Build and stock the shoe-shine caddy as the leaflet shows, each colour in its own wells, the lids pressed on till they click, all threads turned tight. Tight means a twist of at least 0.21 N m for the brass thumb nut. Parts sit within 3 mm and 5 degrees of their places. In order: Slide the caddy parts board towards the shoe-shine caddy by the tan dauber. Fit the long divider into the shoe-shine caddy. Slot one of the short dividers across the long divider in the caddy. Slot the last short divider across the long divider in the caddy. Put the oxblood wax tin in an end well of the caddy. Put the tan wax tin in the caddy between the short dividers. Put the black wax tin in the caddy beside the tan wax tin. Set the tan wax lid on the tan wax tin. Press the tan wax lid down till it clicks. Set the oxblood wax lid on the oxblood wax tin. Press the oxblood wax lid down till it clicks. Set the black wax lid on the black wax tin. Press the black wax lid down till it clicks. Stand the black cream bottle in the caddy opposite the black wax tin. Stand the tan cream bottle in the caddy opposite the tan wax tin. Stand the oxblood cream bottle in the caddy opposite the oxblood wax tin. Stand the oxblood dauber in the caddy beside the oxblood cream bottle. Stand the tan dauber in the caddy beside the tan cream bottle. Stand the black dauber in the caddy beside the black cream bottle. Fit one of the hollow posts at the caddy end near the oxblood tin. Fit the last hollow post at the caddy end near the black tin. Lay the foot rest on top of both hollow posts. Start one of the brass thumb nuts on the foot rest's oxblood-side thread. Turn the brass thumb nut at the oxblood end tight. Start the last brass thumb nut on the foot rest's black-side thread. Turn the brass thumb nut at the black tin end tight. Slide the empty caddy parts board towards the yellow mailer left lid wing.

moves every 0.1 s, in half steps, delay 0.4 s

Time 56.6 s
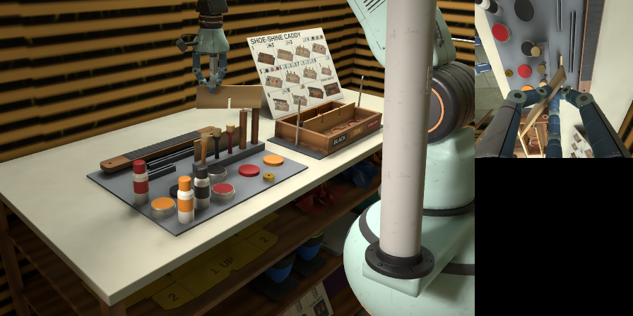C526 R487581524499600500480500598001t500488646i504504645m493504644e541484464

R583486564502526500500
R581488564502526500500
R583488564500528498500
R581490564500528498500
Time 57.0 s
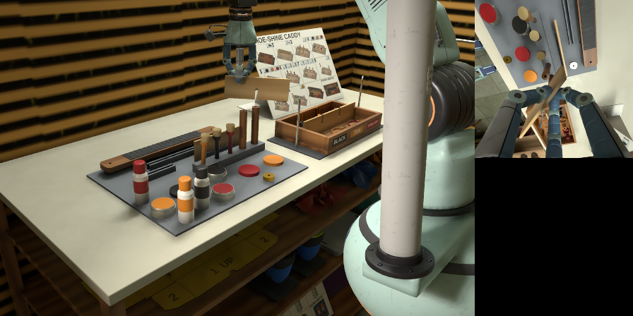C526 R505578538500600500501500600001t500488646i504504645m493504644e548484469

R581494564500526500500
R584500566500526500500
R584508566500528498500
R581518564502528498500
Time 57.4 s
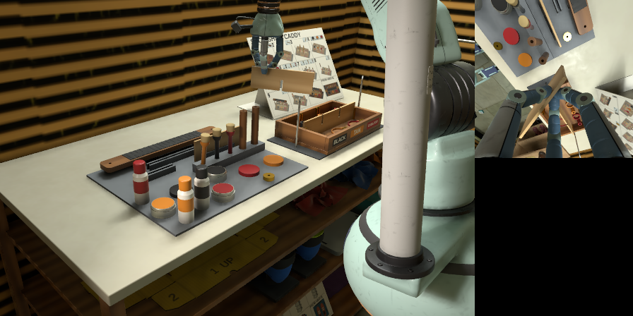C526 R524575552500600500522500598001t500488646i504504645m493504644e554486475

R576530559502526498500
R567544553500526500500
R556558546500524500500
R542564535500522498500
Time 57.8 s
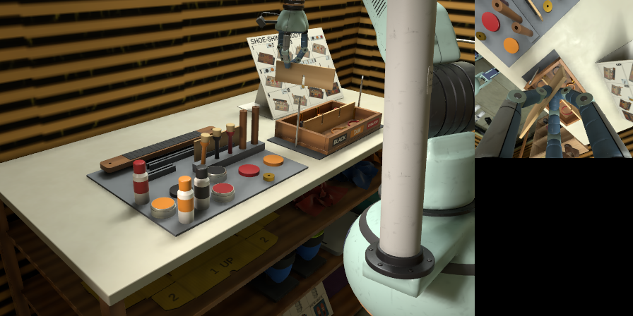C526 R542575567500600499542501591001t500488646i504504645m493504644e561491484

R528564522502520498500
R514556511502514500500
R507548504500510500500
R504534503
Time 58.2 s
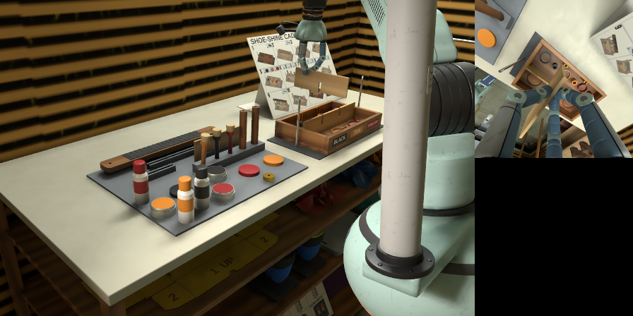C526 R556583577499600499557501582001t500488646i504504645m493504644e567501494

R500522500
R500510500502500500500
R500504500
hold
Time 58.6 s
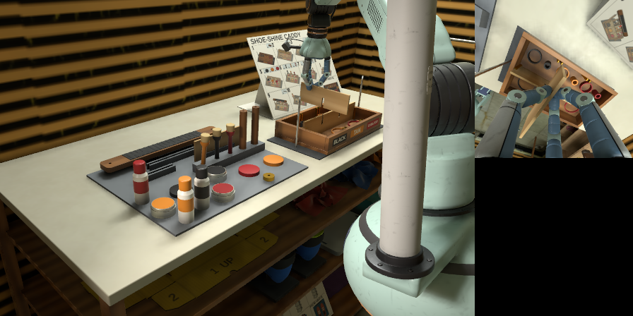C526 R561597582500600500568500573001t500488646i504504645m493504644e568508499

hold
hold
R500500500498500500500
R500500500496500499500
